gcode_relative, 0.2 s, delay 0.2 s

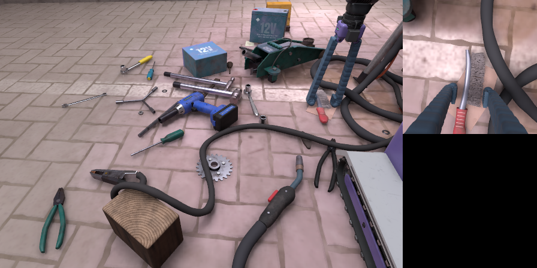R 660 192 30, 1 4 -100, -1 -100 -4, 66. Camera -284 554 630, 75 12 -65, 13 -99 -4

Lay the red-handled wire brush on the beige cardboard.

G91 G1 X-6.1 Y9.7 Z38.3 A-1.0 B-0.4 C1.2 S66.1
